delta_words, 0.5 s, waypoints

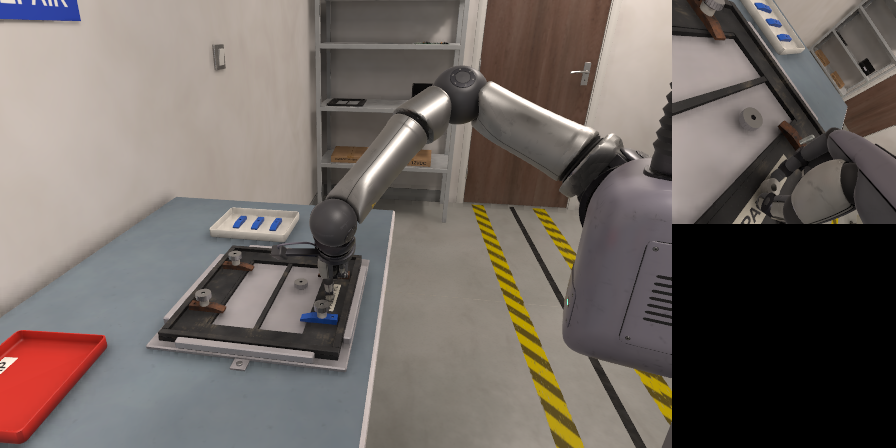R -9 437 707, 0 100 0, 7 0 100, 7, tips 13 24 105, 13 51 106, 6 38 53, -9 36 47. Base. Camera 458, 0 40 92, 100 0 0

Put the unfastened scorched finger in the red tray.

R up 20 open 8t500496500i499509500m500498507r500498505
